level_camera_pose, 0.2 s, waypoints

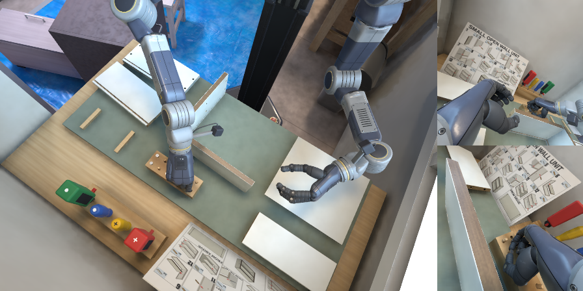R -41 775 180, 0 100 -1, 4 -1 -100, 0, tips 18 35 105, 19 56 106, 7 44 70, -10 40 62, -21 40 56. L 219 639 154, -89 34 29, 31 1 95, 33, tips 15 -23 124, 21 -71 125, 4 -71 125, -13 -72 122, -28 -73 109. Base. Camera 840, 7 93 35, 100 -7 0
R490694295500600499504499400000t500500500i500500500m500500500r500500500l500500500 L555660288411534529531501595033t500500500i500500500m500500500r500500500l500500500 B500500500

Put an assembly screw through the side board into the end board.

R490695295500600499504499400001t500502499i500498500m500500497r500500497l500500498 Lt500501500m500500501
